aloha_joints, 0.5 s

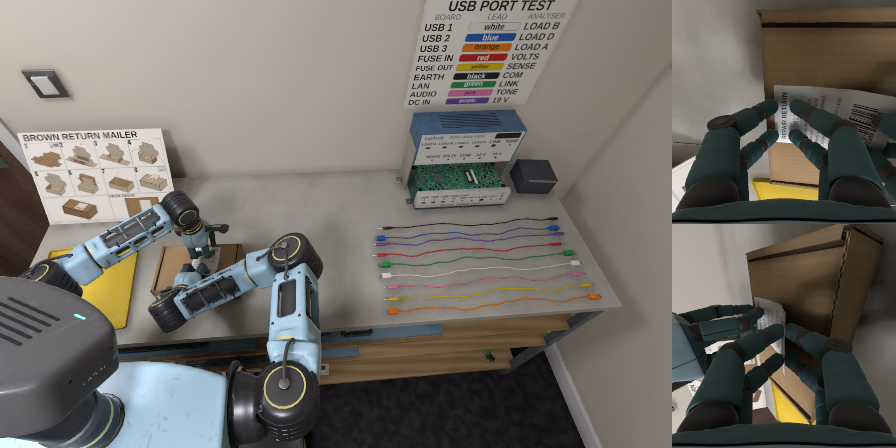R joints 82 9 -113 108 26 -89 -65, 470 23 951, 77 -3 -64, -64 2 -77, 0, tips 18 -7 130, 19 7 131, -19 7 131, -19 -7 130. L joints 71 8 -77 64 63 -86 52, 563 20 942, 12 -1 -99, -99 3 -12, 11, tips 19 13 131, 19 -14 131, -19 -14 131, -19 13 131. Torso joints 764. Base. Camera -47 -280 1849, 59 -8 -80, -10 -99 3
[1.239, 0.146, -1.342, 1.113, 1.105, -1.499, 0.900, 0.10, 0.019, 0.013, 0.131, 0.019, -0.014, 0.131, -0.019, -0.014, 0.131, -0.019, 0.013, 0.131, 1.428, 0.160, -1.964, 1.893, 0.460, -1.551, -1.139, 0.00, 0.018, -0.007, 0.130, 0.019, 0.007, 0.131, -0.019, 0.007, 0.131, -0.019, -0.007, 0.130, 0.764, 0.000, 0.000, 0.000]

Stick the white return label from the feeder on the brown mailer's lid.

[1.232, 0.143, -1.348, 1.105, 1.099, -1.489, 0.899, 0.14, 0.019, 0.017, 0.132, 0.019, -0.014, 0.131, -0.019, -0.014, 0.131, -0.019, 0.018, 0.133, 1.435, 0.163, -1.956, 1.897, 0.468, -1.552, -1.145, 0.13, 0.019, -0.015, 0.131, 0.019, 0.016, 0.131, -0.019, 0.015, 0.131, -0.019, -0.015, 0.131, 0.763, 0.000, 0.000, 0.000]
